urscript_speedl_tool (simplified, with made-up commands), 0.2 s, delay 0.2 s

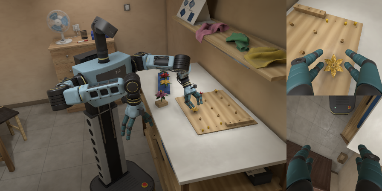R -78 629 845, 0 100 0, 76 0 65, 112, tips 19 -66 131, 19 66 131, -19 66 131, -19 -66 131. L 288 882 1411, 33 76 -56, -86 -1 -51, 54, tips 19 35 131, 19 -35 131, -19 -35 131, -19 35 131. Base. Camera 956, -4 48 87, 100 8 0

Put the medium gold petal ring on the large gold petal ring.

right: speedl(in_tool([0.000, 0.000, 0.000, 0.00, 0.00, 0.00]), a=5)
right: rq_move(0)
right: set_thumb([0.000, 0.000, 0.000])
right: set_index([0.000, 0.000, 0.000])
right: set_middle([0.000, 0.000, 0.000])
right: set_ring([0.000, 0.000, 0.000])
left: speedl(in_tool([-0.021, 0.000, 0.023, 0.00, 0.00, 0.00]), a=5)
left: rq_move(139)
left: set_thumb([0.000, -0.015, 0.000])
left: set_index([0.000, 0.018, -0.001])
left: set_middle([0.000, 0.016, 0.000])
left: set_ring([0.000, -0.016, 0.000])
set_base([0.000, 0.000, 0.00])
